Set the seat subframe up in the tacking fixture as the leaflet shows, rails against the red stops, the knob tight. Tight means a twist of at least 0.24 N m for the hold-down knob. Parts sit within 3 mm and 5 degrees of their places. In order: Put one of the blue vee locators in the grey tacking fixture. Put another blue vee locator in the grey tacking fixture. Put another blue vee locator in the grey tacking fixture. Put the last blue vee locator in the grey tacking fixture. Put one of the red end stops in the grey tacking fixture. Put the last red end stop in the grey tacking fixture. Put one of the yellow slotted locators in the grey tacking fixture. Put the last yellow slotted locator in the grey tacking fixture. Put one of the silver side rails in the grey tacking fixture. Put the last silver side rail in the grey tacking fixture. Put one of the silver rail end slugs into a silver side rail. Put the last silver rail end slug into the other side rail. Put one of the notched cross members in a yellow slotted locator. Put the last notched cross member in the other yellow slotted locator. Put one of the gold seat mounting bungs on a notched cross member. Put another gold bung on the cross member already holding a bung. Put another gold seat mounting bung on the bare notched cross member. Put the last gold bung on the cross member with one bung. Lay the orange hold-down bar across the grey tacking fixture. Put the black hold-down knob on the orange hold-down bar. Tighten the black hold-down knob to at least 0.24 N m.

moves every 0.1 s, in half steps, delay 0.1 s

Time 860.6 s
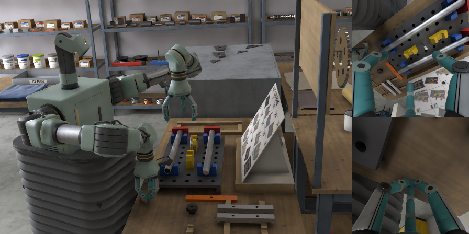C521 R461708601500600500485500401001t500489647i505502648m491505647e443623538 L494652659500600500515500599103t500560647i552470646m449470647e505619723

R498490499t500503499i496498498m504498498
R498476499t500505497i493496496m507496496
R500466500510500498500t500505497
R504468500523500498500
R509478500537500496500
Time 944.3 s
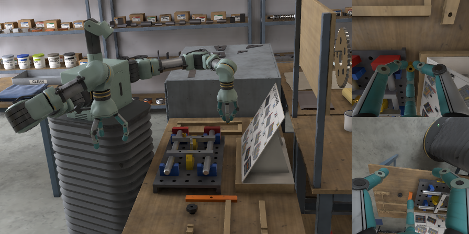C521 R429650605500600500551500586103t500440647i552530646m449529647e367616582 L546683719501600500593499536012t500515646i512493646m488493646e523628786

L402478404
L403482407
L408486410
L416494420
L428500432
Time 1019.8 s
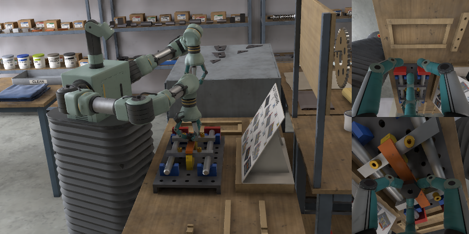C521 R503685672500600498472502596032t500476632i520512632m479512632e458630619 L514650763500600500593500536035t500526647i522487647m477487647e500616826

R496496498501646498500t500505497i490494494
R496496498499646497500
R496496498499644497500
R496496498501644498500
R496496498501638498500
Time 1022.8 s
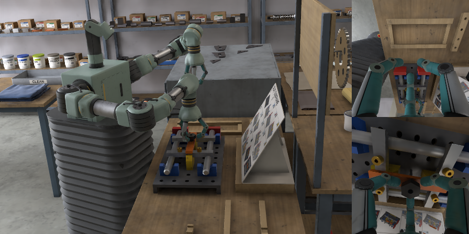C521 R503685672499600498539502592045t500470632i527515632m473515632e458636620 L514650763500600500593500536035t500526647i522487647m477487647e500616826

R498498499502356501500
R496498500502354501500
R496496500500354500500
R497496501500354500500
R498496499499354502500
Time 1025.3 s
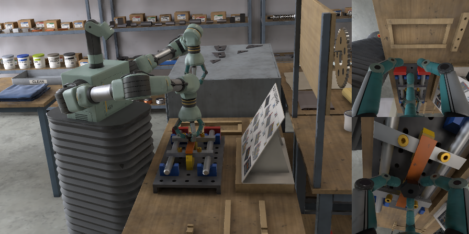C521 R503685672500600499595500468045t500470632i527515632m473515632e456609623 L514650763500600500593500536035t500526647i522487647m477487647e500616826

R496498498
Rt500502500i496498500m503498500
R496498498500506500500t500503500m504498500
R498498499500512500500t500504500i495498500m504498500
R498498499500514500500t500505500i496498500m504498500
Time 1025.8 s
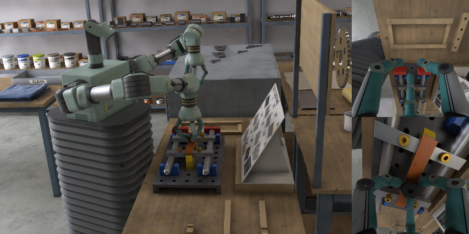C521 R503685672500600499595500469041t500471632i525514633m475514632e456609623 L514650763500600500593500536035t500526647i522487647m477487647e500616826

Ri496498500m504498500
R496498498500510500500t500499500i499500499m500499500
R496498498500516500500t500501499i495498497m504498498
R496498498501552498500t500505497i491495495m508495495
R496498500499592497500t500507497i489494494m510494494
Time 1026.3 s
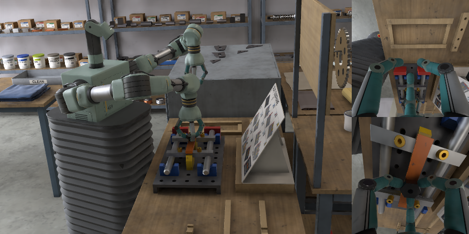C521 R503685672499600499591500459033t500475632i522512632m479512632e456610623 L514650763500600500593500536035t500526647i522487647m477487647e500616826

R496496500499622497500
R496496500499636497500
R496496500501640498500t500506497i488495493m509494494
R496496500501642498500e504526495
R498496499501642498500
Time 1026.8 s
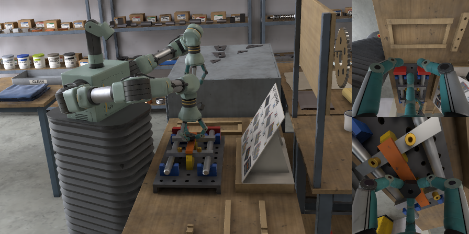C521 R503685672500600499530499405031t500476631i521511632m480512631e456612622 L514650763500600500593500536035t500526647i522487647m477487647e500616826

R498496499499642497500
R496496498499642497500
R496496498499642497500
R496496498499642497500
R496496498498642499500
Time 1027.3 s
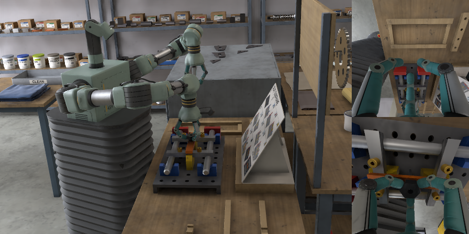C521 R503685672500600499437499422031t500476631i521511632m480512631e457616620 L514650763500600500593500536035t500526647i522487647m477487647e500616826

R496496498498642499500e506532501
R498496499501644498500
R498496499499644497500
R496496498499642497500
R496496498499642497500
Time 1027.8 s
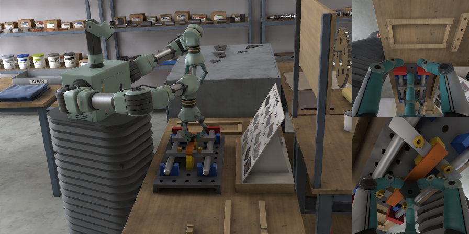C521 R503685672500600499401500510031t500476631i520511632m480512631e457623619 L514650763500600500593500536035t500526647i522487647m477487647e500616826

R498496499501642498500
R496496498501642498500
R496496498500642500500
R496496498498642499500
R496496498498642499500e506538505
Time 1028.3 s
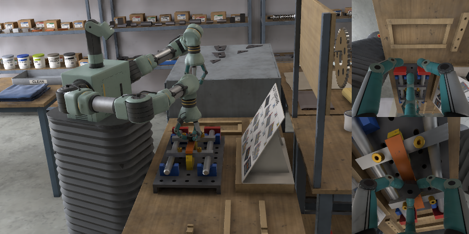C521 R503685672500600499453501589031t500476631i520511632m480512631e457628619 L514650763500600500593500536035t500526647i522487647m477487647e500616826

R496496498499642497500
R496496498501642498500
R496496498501642498500
R496496498501642498500
R496496498499642497500
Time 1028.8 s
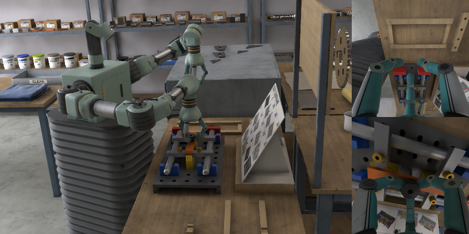C521 R503685672500600499548501588031t500476631i520512632m480512631e458636620 L514650763500600500593500536035t500526647i522487647m477487647e500617826

R496496498499636497500
R496496498500598500500
R496496498500556500500
hold
hold
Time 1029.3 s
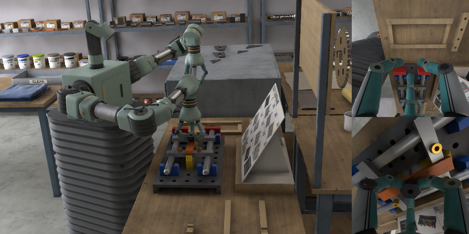C521 R503685672499600499594501533031t500476631i521511632m480512631e458642621 L514650763500600500593500536035t500526647i522487647m477487647e500617826

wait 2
Rt500503499i494497497m505497498
Rt500500501i499500500m501500500
Rt500498500i501501500m499501500
Rt500497500i502501500m498501500
Rt500496499i502501499m497501499
Rt500495500i504502500m495502500
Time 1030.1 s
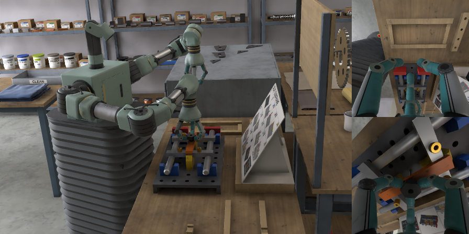C521 R503685672499600499595501532035t500474632i523513632m478514632e458642621 L514650762500600500593500536035t500526647i522487647m477487647e500617826

Ri504502500
Rt500498501m497501501
R497496501500476500500i501501500
R497496501500432500500
R498496499500390500500e501476498
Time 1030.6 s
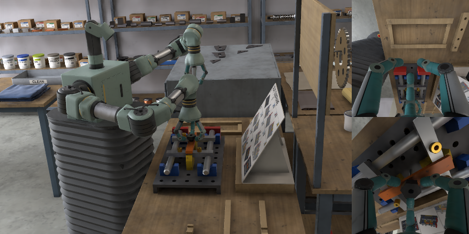C521 R503685672499600498594501534045t500469632i527515632m474515632e458642621 L514650763500600500593500536035t500526647i522487647m477487647e500617826

R496498498502366501500
R496498498501358503500
R496498498501354503500
R498498499499354502500
R498498499502354501500
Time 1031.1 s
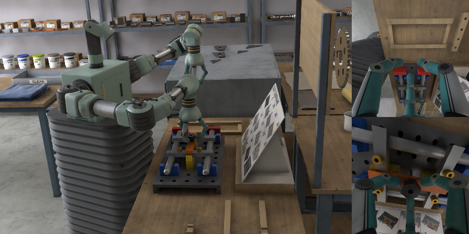C521 R503685672499600498535502594045t500469632i527515632m474515632e458636620 L514650762500600500593500536035t500526647i522487647m477487647e500616826

R497498501502354501500
R498496499502354501500
R496496500499354502500
R496496500499354502500
R496496500499354502500e500470504
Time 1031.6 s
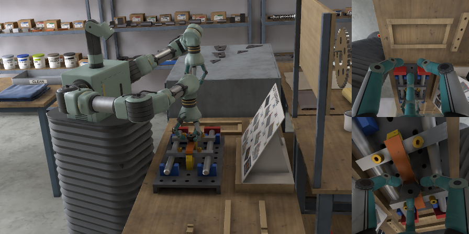C521 R503685672500600499439501579045t500469632i527515632m474515632e457627619 L514650763500600500593500536035t500526647i522487647m477487647e500616826

R498498499501354503500
R498498499502354501500
R498498499502354501500
R496496498502354501500
R496496498501354503500
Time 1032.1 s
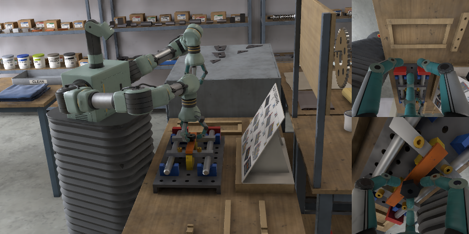C521 R503685672500600499401500489045t500469632i527515632m474515632e457621620 L514650763500600500593500536035t500526647i522487647m477487647e500616826

R498496499499354502500
R497498501499354502500
R497498501502354501500
R496498498501354503500e500488504
R496498498502354501500
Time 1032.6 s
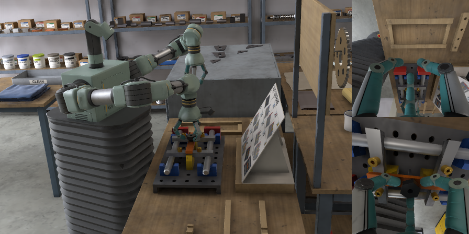C521 R503685672500600498457498410045t500469632i527515632m474515632e457615621 L514650763500600500593500536035t500526647i522487647m477487647e500616826

R496498498502354501500
R498498499502354501500
R498496499499354502500
R498496499499354502500
R497496501499354502500
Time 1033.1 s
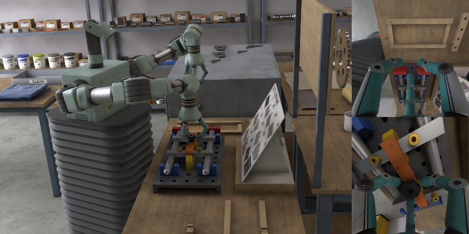C521 R503685672500600499554499416045t500469632i527515632m474515632e456612622 L514650762500600500593500536035t500526647i522487647m477487647e500616826

R496498500501354503500
R497498501501354503500
R496498498502378501500
R498498499500422500500
hold
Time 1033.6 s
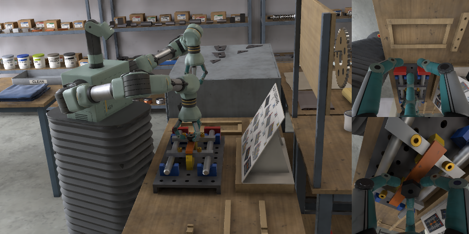C521 R503685672499600498600501500045t500469632i527515632m474515632e456608623 L514650763500600500593500536035t500526647i522487647m477487647e500616826

R496498498500488500500
hold
hold
hold
R498496499500508500500t500502500i497498500m503498500
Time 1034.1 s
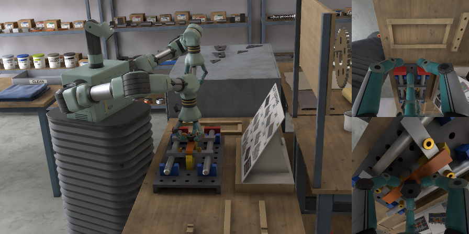C521 R503685672500600499599500516045t500469632i527515632m474515632e456608623 L514650763500600500593500536035t500526647i522487647m477487647e500616826

R498496499500514500500t500503500i496498500m504498500
R497496501500514500500t500504500m504498500
R497498501500510500500t500505500i496498500m504498500
R497498501500508500500t500505500i496498500m503498500
R498498499500516500500t500499500i499499500m501499500
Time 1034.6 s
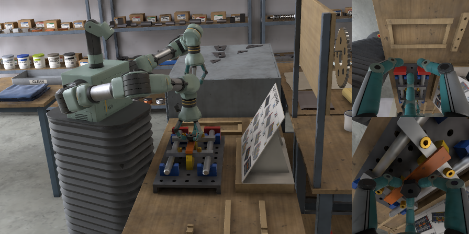C521 R503685672499600499600501510036t500474632i523513632m478513632e456608623 L514650763500600500593500536035t500526647i522487647m477487647e500616826

R496498498501552498500t500501498i496498497m505497497
R496498498499592497500t500505497i492496495m509495495
R496498498499624497500
R496496500499638497500t500504498m507495496e504522495
R496496500501644498500t500504498i492496496m507495496
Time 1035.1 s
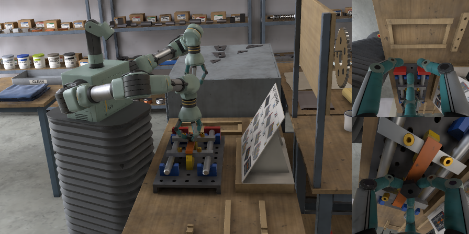C521 R503685672500600498595500469032t500476631i521512631m480512632e456609623 L514650763500600500593500536035t500526647i522487647m477487647e500616826

R496496500501646498500t500505498i491495495m509494495
R496496498501646498500t500506497i489495494m510494494
R496496498499644497500i489495494
R498496499499644497500
R498496499499644497500m510494494
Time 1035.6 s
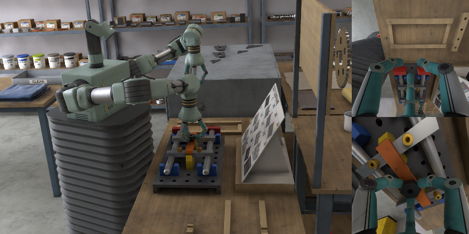C521 R503685672499600499525499403031t500476631i521511631m480512632e457613621 L514650762500600500593500536035t500526647i522487647m477487647e500616826

R498496499499644497500
R496496498499644497500
R496496498499644497500
R496496498499646497500
R496496498501646498500e504530497
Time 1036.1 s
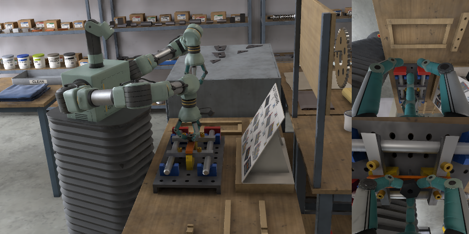C521 R503685672500600499432499426031t500476631i521511631m480512632e457617620 L514650763500600500593500536035t500526647i522487647m477487647e500616826

R498496499501646498500
R496496498501644498500
R496496498498644499500
R496496498498644499500e507538503
R498496499498644499500
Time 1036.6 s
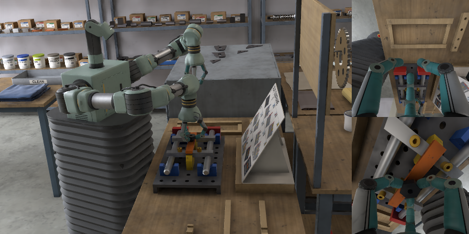C521 R503685672500600499400500508031t500476631i521511631m480512632e457623619 L514650763500600500593500536035t500526647i522487647m477487647e500616826

R496496498499644497500
R496496498499644497500
R496496498499644497500
R496498498501646498500
R496496498501646498500
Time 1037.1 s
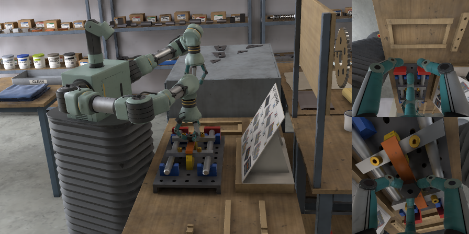C521 R503685672500600498462501592031t500476631i521512632m480512632e458630619 L514650763500600500593500536035t500526647i522487647m477487647e500616826

R496496498501644498500
R496496498500644500500
R496496498500644500500
R496496498499644497500
R496496498499638497500
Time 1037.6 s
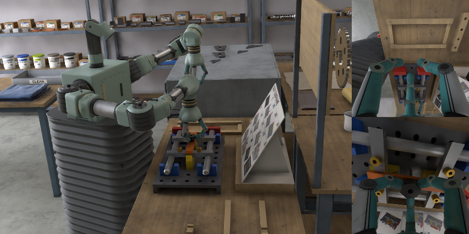C521 R503685672499600499558501582031t500476631i521512632m480512632e458637620 L514650763500600500593500536035t500526647i522487647m477487647e500616826

R496496498499600497500
R496496498500556500500
hold
hold
hold
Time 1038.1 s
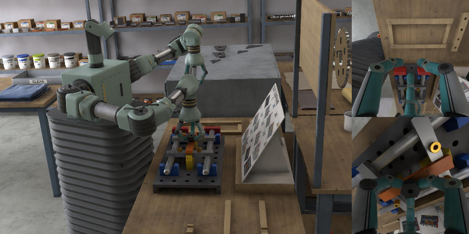C521 R503686672500600499595501531031t500476631i521511632m480512632e458642621 L514650763500600500593500536035t500526647i522487647m477487647e500616826

hold
Rt500503498i494497497m505497497
Rt500499500i499500500m501500500
Rt500498500i501501500m499501500
Rt500497500i502501500m498501500
Rt500496500i503501499m497501499
Rt500496500i504502500m495502500
Ri503502500
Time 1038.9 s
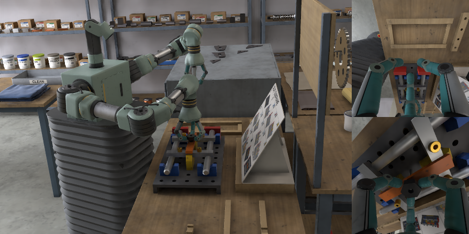C521 R503685672499600499595501530038t500473631i524513632m478514632e458642621 L514650762500600500593500536035t500526647i522487647m477487647e500616826

R497498501t500498501i502502501
R497498501500476500500
R497498501500434500500
R498498499500394500500
R496498498502370501500e497472492
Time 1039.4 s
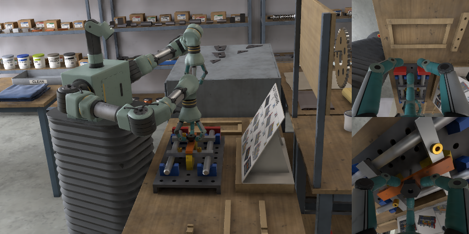C521 R503685672499600499593501536045t500469632i527515632m474516632e458641621 L514650763500600500593500536035t500526647i522487647m477487647e500616826

R496496498502362501500
R496498498501360503500
R498496499499358502500
R497498501499358502500
R497496501502358501500
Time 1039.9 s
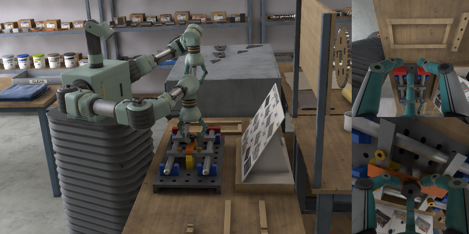C521 R503686672499600499521502598045t500469632i527515633m474516632e458634620 L514650763500600500593500536035t500526647i522487647m477487647e500616826

R496496500502358501500
R496496498502358501500
R496498498500358500500
R498498499499358502500e500472504
R497498501499358502500
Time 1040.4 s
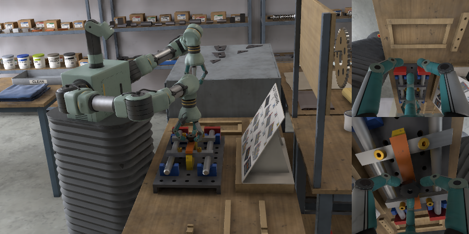C521 R503685672500600499430501571045t500469632i527515633m474516632e457626619 L514650763500600500593500536035t500526647i522487647m477487647e500616826

R497496501501358503500
R498498499501358503500
R496496498502358501500
R496498498502358501500
R496496498502358501500
